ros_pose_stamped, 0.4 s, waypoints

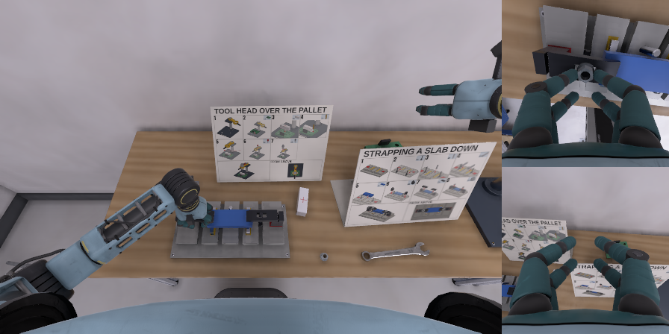R 498 -390 1269, 76 7 -64, 9 -100 0, 24, tips 19 -20 131, 19 20 131, -19 20 131, -19 -20 131. L 360 167 912, 0 3 -100, 12 -99 -3, 19, tips 18 18 131, 19 -17 131, -19 -17 131, -19 18 131. Base. Head 0 57. Camera 122 -1 1588, 54 0 -84, 0 -100 0
right_pose: {position: {x: 0.4982, y: -0.3903, z: 1.2686}, orientation: {x: -0.906, y: -0.040, z: -0.422, w: 0.020}}
right_gripper: {position: 0.0240}
right_thumb: {thumb_x: 0.0186, thumb_y: -0.0200, thumb_z: 0.1313}
right_index: {index_x: 0.0186, index_y: 0.0202, index_z: 0.1310}
right_middle: {middle_x: -0.0186, middle_y: 0.0202, middle_z: 0.1311}
right_ring: {ring_x: -0.0186, ring_y: -0.0202, ring_z: 0.1313}
left_pose: {position: {x: 0.3600, y: 0.1672, z: 0.9122}, orientation: {x: -0.998, y: -0.061, z: -0.002, w: 0.013}}
left_gripper: {position: 0.0186}
left_thumb: {thumb_x: 0.0182, thumb_y: 0.0178, thumb_z: 0.1307}
left_index: {index_x: 0.0186, index_y: -0.0170, index_z: 0.1311}
left_middle: {middle_x: -0.0186, middle_y: -0.0173, middle_z: 0.1306}
left_ring: {ring_x: -0.0186, ring_y: 0.0175, ring_z: 0.1306}
base: {forward: 0.0000, left: 0.0000, turn_left: 0.000}
head: {pan: -0.001, tilt: 0.999}

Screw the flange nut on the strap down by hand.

right_pose: {position: {x: 0.4982, y: -0.3903, z: 1.2686}, orientation: {x: -0.905, y: -0.040, z: -0.422, w: 0.019}}
right_gripper: {position: 0.0239}
right_index: {index_x: 0.0186, index_y: 0.0204, index_z: 0.1310}
right_middle: {middle_x: -0.0186, middle_y: 0.0203, middle_z: 0.1310}
right_ring: {ring_x: -0.0186, ring_y: -0.0207, ring_z: 0.1312}
left_pose: {position: {x: 0.3599, y: 0.1672, z: 0.9124}, orientation: {x: -0.998, y: -0.061, z: -0.002, w: 0.013}}
left_gripper: {position: 0.0178}
left_thumb: {thumb_x: 0.0182, thumb_y: 0.0179, thumb_z: 0.1308}
left_index: {index_x: 0.0186, index_y: -0.0160, index_z: 0.1311}
left_middle: {middle_x: -0.0186, middle_y: -0.0110, middle_z: 0.1308}
left_ring: {ring_x: -0.0186, ring_y: 0.0123, ring_z: 0.1306}
base: {forward: -0.0001, left: -0.0002, turn_left: 0.001}
